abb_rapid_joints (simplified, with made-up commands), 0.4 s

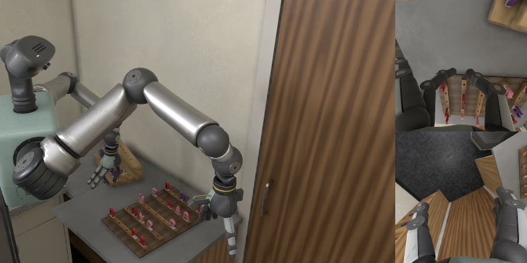R joints 128 -11 112 97 71 35 95, 501 -451 1297, 0 0 -100, 0 100 0, 126, tips 0 -75 145, 23 74 147, 0 74 147, -23 74 147. L joints 81 69 -110 121 -68 -15 -24, 351 339 987, -6 -1 -100, 96 28 -6, 17, tips 0 18 145, 23 -100 131, 0 -17 147, -23 -103 129. Torso joints 931. Base. Camera 100 -1130 2006, 38 81 -45, 92 -40 5
T_ROB_R: MoveAbsJ [127.9,-10.8,111.9,97.0,71.5,35.1,95.3], v10, fine, tool0;
T_ROB_R: g_MoveTo 126.1;
T_ROB_R: Set_thumb [0.0,-75.3,145.1];
T_ROB_R: Set_index [23.0,73.6,146.7];
T_ROB_R: Set_middle [0.0,73.6,146.7];
T_ROB_R: Set_ring [-23.0,73.6,146.7];
T_ROB_L: MoveAbsJ [80.6,69.4,-110.1,121.5,-68.4,-14.5,-23.9], v10, fine, tool0;
T_ROB_L: g_MoveTo 17.5;
T_ROB_L: Set_thumb [0.0,18.3,144.7];
T_ROB_L: Set_index [23.0,-100.1,131.5];
T_ROB_L: Set_middle [0.0,-16.8,146.7];
T_ROB_L: Set_ring [-23.0,-102.9,128.7];
Set_torso [931.4];
Set_base [0.0,0.0,0.0];

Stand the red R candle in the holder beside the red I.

T_ROB_R: MoveAbsJ [127.9,-10.8,111.9,97.1,71.5,35.0,95.2], v10, fine, tool0;
T_ROB_L: MoveAbsJ [78.4,55.5,-111.4,126.2,-68.7,-19.8,-3.6], v300, fine, tool0;
T_ROB_L: g_MoveTo 17.6;
T_ROB_L: Set_thumb [0.0,18.1,144.6];
T_ROB_L: Set_index [23.0,-102.8,128.7];
T_ROB_L: Set_middle [0.0,-16.5,146.6];
T_ROB_L: Set_ring [-23.0,-103.7,128.2];
Set_base [0.2,0.1,0.0];
